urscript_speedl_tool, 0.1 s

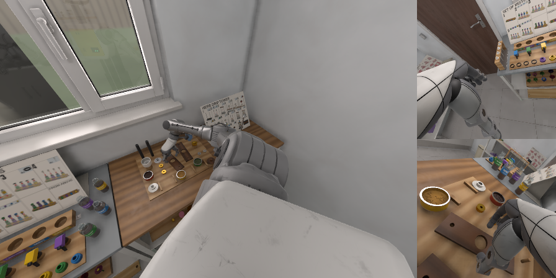R -242 739 573, 5 100 -4, -71 1 -70, 38, tips 13 14 128, 16 88 129, 7 47 80, -11 43 71. L -570 403 -388, 0 100 0, 91 0 -41, 104, tips 9 10 133, 25 -112 135, 6 -113 135, -11 -113 131. Base. Head -66 44. Camera 775, 0 70 72, 100 0 0

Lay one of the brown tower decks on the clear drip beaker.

speedl(in_tool([0.005, 0.003, 0.049, 0.00, 0.00, 0.00]), a=5) # right
rq_move(166) # right
set_thumb([-0.002, 0.018, -0.020]) # right
set_index([0.000, -0.011, -0.020]) # right
set_middle([0.000, 0.000, 0.000]) # right
set_ring([0.000, 0.000, 0.000]) # right
speedl(in_tool([0.000, 0.000, 0.000, 0.00, 0.00, 0.00]), a=5) # left
rq_move(0) # left
set_thumb([0.000, 0.000, 0.000]) # left
set_index([0.000, 0.000, 0.000]) # left
set_middle([0.000, 0.000, 0.000]) # left
set_ring([0.000, 0.000, 0.000]) # left
set_base([0.000, 0.000, 0.00])
set_head([0.00, 0.00])
